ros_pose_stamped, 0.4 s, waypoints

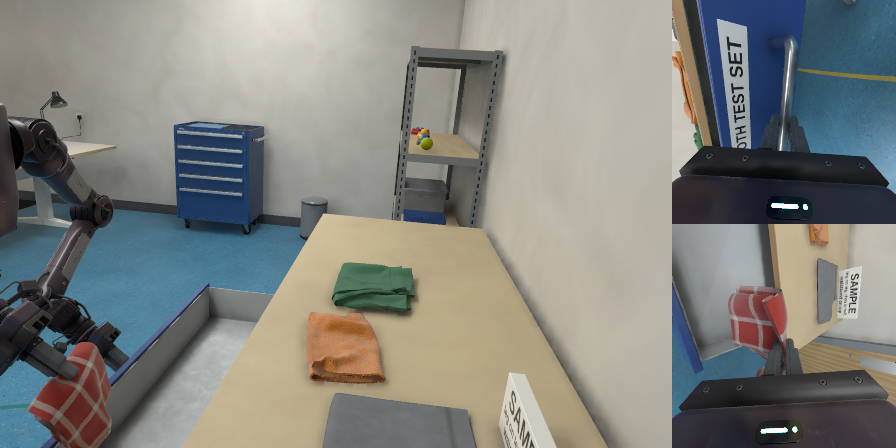R 433 -167 944, 76 11 -64, 64 -1 77, 5. L 311 178 700, 80 0 -61, -61 0 -80, 14. Base. Camera 920 -740 1417, -12 95 -29, 99 14 6
right_pose: {position: {x: 0.4332, y: -0.1668, z: 0.9444}, orientation: {x: 0.625, y: 0.654, z: 0.336, w: 0.264}}
right_gripper: {position: 0.0046}
left_pose: {position: {x: 0.3111, y: 0.1777, z: 0.7000}, orientation: {x: -0.634, y: 0.633, z: -0.316, w: 0.312}}
left_gripper: {position: 0.0138}
base: {forward: 0.0000, left: 0.0000, turn_left: 0.000}

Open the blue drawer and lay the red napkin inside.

right_pose: {position: {x: 0.4324, y: -0.1671, z: 0.9446}, orientation: {x: 0.624, y: 0.654, z: 0.336, w: 0.264}}
right_gripper: {position: 0.0000}
left_pose: {position: {x: 0.2919, y: 0.1811, z: 0.7006}, orientation: {x: -0.634, y: 0.638, z: -0.307, w: 0.309}}
left_gripper: {position: 0.0001}
base: {forward: 0.0000, left: -0.0001, turn_left: 0.000}
